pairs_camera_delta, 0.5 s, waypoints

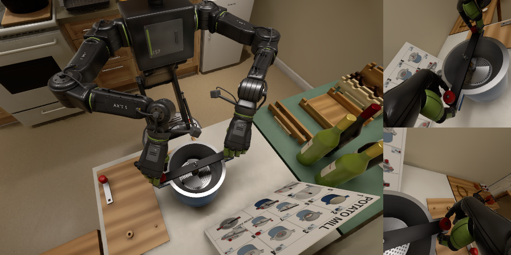R -97 156 599, 0 59 81, -29 77 -56, 22, tips 15 21 124, 15 73 125, 7 44 74, -10 40 65, -22 40 58. L 127 81 654, 0 58 81, 31 -77 55, 22, tips 15 -21 124, 15 -73 125, 6 -43 74, -10 -40 66, -21 -38 59. Base. Camera 759, 0 -58 -81

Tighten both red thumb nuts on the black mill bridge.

R: position x=+0 y=+2 z=-1 rotation rx=+0.3 ry=-29.0 rz=-40.9 grip=+1 index index_x=+0 index_y=+0 index_z=+0 middle middle_x=+0 middle_y=+0 middle_z=+0 ring ring_x=+0 ring_y=+0 ring_z=+1 little little_x=+0 little_y=-1 little_z=+1 | L: position x=+0 y=+0 z=+0 rotation rx=+0.5 ry=-29.3 rz=-41.0 grip=+1 thumb thumb_x=+0 thumb_y=+1 thumb_z=+0 index index_x=+0 index_y=+0 index_z=+0 middle middle_x=+0 middle_y=+0 middle_z=+0 ring ring_x=+0 ring_y=+0 ring_z=-1 little little_x=+0 little_y=-1 little_z=+1 | base forward=+0 left=+0 turn_left=+0.0
